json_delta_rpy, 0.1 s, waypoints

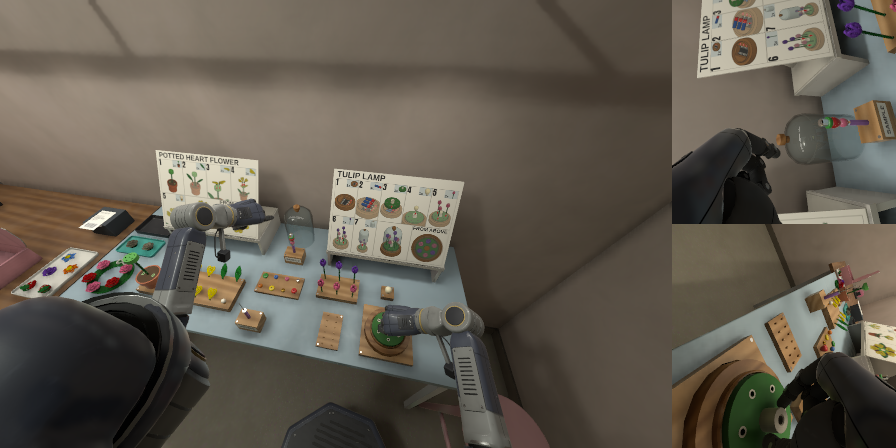R 411 -43 873, 37 16 -91, -37 93 1, 16, tips 16 25 125, 17 67 126, 6 45 63, -10 43 56, -22 41 51. L 521 449 1055, 46 44 -77, -69 72 0, 72, tips 15 12 123, 16 -105 124, 6 -44 75, -10 -40 66, -22 -39 60. Base. Camera 110 27 1572, 67 22 -71, 32 -95 0

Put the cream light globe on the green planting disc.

{"right": {"position": {"x": 2.2, "y": 0.2, "z": 19.5}, "rotation": {"roll": 0.1, "pitch": 0.0, "yaw": 0.3}, "grip": 0.22, "thumb": {"thumb_x": 0.0, "thumb_y": -3.1, "thumb_z": 0.0}, "index": {"index_x": 0.0, "index_y": 3.8, "index_z": -0.1}, "middle": {"middle_x": 0.0, "middle_y": -0.8, "middle_z": 5.5}, "ring": {"ring_x": 0.0, "ring_y": -2.0, "ring_z": 6.0}, "little": {"little_x": 1.0, "little_y": -2.0, "little_z": 5.0}}, "left": {"position": {"x": 0.4, "y": 0.0, "z": -0.2}, "rotation": {"roll": -0.1, "pitch": -0.1, "yaw": 0.0}, "grip": 0.74, "thumb": {"thumb_x": -0.1, "thumb_y": -0.3, "thumb_z": 0.1}, "index": {"index_x": 0.2, "index_y": -0.1, "index_z": 0.4}, "middle": {"middle_x": 0.0, "middle_y": 0.0, "middle_z": -0.1}, "ring": {"ring_x": -0.1, "ring_y": -0.1, "ring_z": -0.1}, "little": {"little_x": 0.6, "little_y": -0.4, "little_z": -0.5}}, "base": {"forward": 0.8, "left": 0.4, "turn_left": 0.0}}
